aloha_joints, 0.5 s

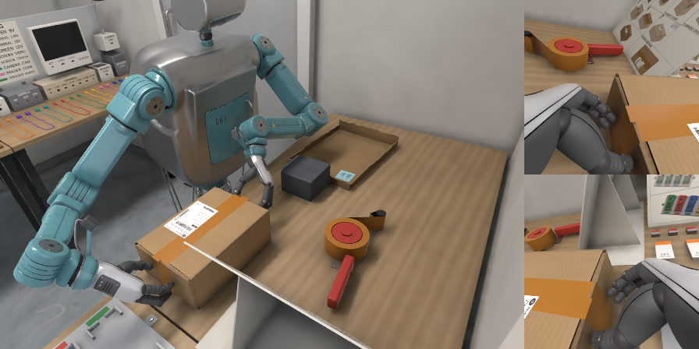R joints -6 49 42 88 96 -92 6, 362 -478 70, -14 77 -63, 96 -6 -28, 52, tips 11 13 124, 20 81 126, 4 80 125. L joints 58 4 -83 115 14 -78 128, 361 -184 70, -11 -77 -63, -96 -9 28, 52, tips 13 -14 124, 19 -80 125, 4 -80 125. Torso joints 244. Base. Camera 854 -673 645, -54 62 -57, 78 62 -6
[1.006, 0.074, -1.448, 2.007, 0.245, -1.353, 2.228, 0.54, 0.013, -0.014, 0.124, 0.019, -0.080, 0.125, 0.004, -0.080, 0.125, -0.109, 0.861, 0.725, 1.535, 1.678, -1.599, 0.098, 0.54, 0.011, 0.013, 0.124, 0.020, 0.081, 0.126, 0.004, 0.080, 0.125, 0.244, 0.000, 0.000, 0.000]

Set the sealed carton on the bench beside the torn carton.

[1.046, 0.032, -1.388, 2.046, 0.306, -1.432, 2.209, 0.55, 0.019, -0.013, 0.125, 0.023, -0.081, 0.126, 0.004, -0.080, 0.125, -0.114, 0.895, 0.775, 1.599, 1.717, -1.640, 0.189, 0.53, 0.025, 0.014, 0.124, 0.023, 0.080, 0.126, 0.004, 0.080, 0.125, 0.245, 0.000, 0.000, 0.000]
